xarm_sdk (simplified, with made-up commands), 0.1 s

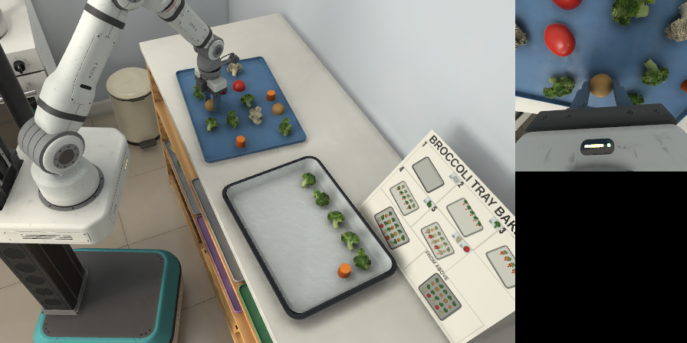R 400 387 32, 0 0 -100, 64 -77 0, 42. Base. Camera 514 -705 1030, 3 63 -78, 100 0 4
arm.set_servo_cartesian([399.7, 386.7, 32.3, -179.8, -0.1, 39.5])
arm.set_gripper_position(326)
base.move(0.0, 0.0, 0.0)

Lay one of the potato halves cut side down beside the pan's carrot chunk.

arm.set_servo_cartesian([404.9, 378.1, 72.0, -179.8, -0.1, 39.5])
arm.set_gripper_position(293)
base.move(-0.2, 0.0, 0.0)
